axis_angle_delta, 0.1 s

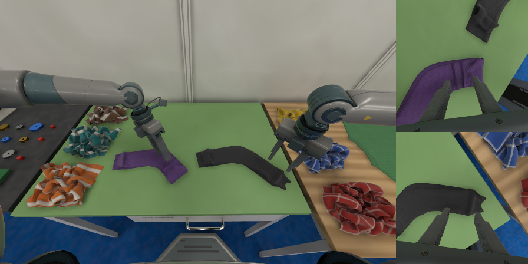R 406 -299 907, 1 0 -100, -70 -71 -1, 57. L 460 139 869, -24 -26 -93, -63 -69 36, 50. Base. Head 0 48. Camera 134 0 1374, 67 0 -75, 0 -100 0

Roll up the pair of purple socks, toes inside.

right position: 0.0 0.0 0.0
left position: -0.3 -0.5 0.8; rotation: 0.71 -0.70 0.00 6.0
base: 0.0 0.0 0.0
